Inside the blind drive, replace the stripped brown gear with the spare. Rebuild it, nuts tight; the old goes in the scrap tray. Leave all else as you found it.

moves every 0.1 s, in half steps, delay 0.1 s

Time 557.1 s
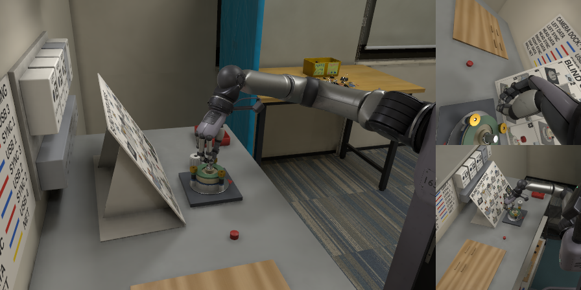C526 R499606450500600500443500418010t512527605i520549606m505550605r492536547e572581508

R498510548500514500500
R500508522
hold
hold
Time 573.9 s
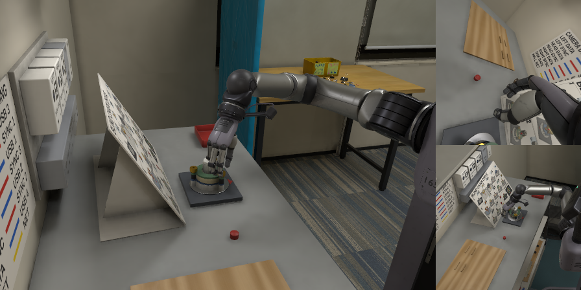C526 R508606433498600501455500411034t513517604i520563605m505564605r492534554e568577505

R534532400499472498500
R525554425499476498500t500498500i500501500m500501500
R516572456499480498500
R509578478498484501500
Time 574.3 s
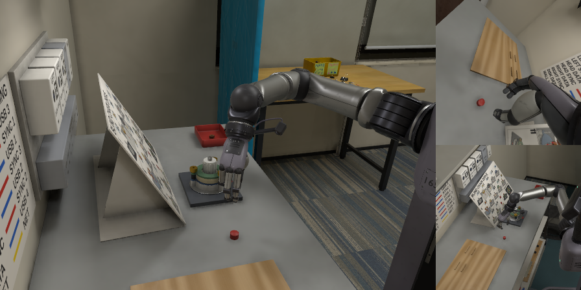C526 R514611414500600501471501404035t513516604i520563605m505563605r492534555e559572498

R504570491498488501500
R503556496500492500500
R501532497
R502516499500498500500
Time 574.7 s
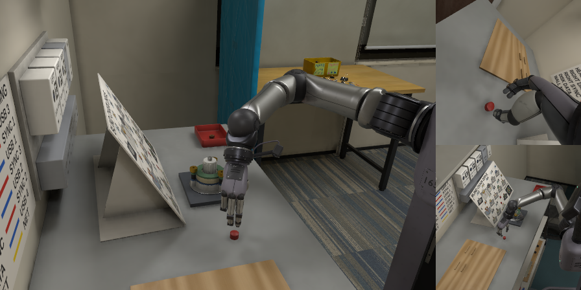C526 R515623412500600500479500402035t513516604i520563605m505563605r492534555e557573496

hold
hold
hold
hold
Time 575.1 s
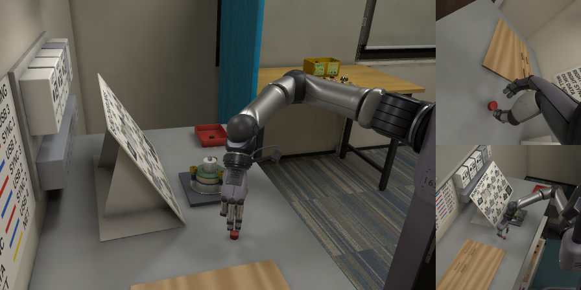C526 R515626412500600500480500402035t513516604i520563605m505563605r492534555e557573496

R500512500
R498528501
R498538501
R500536500
R500530500
